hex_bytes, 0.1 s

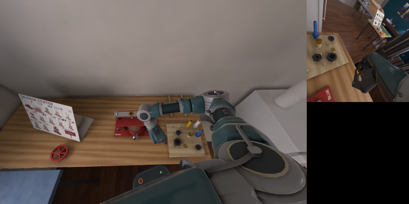R 37 675 192, 2 100 2, 60 0 -80, 10, tips 18 29 107, 18 64 108, 6 45 64, -10 42 57, -22 41 52. Base. Camera 839, 0 83 56, 100 0 0

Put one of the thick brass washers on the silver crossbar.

73F7527017EF80D93AFFF800800800800800800800800800800800800800800800800800800
